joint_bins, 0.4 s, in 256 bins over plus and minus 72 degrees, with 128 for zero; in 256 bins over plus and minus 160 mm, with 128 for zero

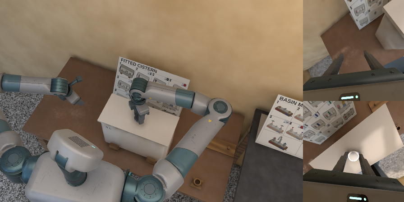R joints 90 33 -89 121 -90 91 142, 495 -107 298, 0 0 -100, -80 -59 0, 47. L joints 87 53 -95 132 -119 82 48, 552 239 269, 38 0 -92, -52 -83 -22, 83. Torso joints 758. Base. Camera -211 -263 1643, 52 7 -85, 20 -98 4

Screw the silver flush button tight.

128 128 128 128 129 128 70 116 128 128 128 128 128 128 128 166 127 128 128 128
